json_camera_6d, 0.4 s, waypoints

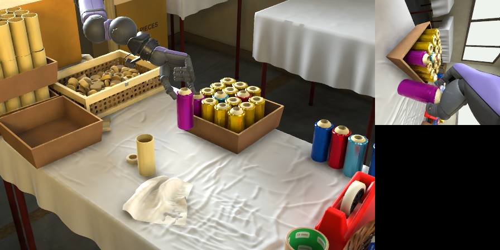R -5 -90 1299, 35 90 -25, 89 -23 39, 22, tips 15 14 122, 16 69 123, 7 33 76, -8 29 69, -17 31 61. Base. Camera 739, -2 -86 -50
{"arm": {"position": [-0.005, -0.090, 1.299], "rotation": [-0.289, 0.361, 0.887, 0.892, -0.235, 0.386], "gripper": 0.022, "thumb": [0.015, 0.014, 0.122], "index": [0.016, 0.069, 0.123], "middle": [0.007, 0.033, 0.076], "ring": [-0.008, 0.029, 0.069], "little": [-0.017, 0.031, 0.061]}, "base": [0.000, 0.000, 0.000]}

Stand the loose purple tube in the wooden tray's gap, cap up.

{"arm": {"position": [0.032, -0.168, 1.271], "rotation": [-0.207, 0.346, 0.915, 0.941, -0.184, 0.283], "gripper": 0.007, "thumb": [0.015, 0.018, 0.121], "index": [0.016, 0.061, 0.122], "middle": [0.007, 0.033, 0.076], "ring": [-0.009, 0.029, 0.068], "little": [-0.017, 0.031, 0.063]}, "base": [0.000, 0.000, 0.000]}
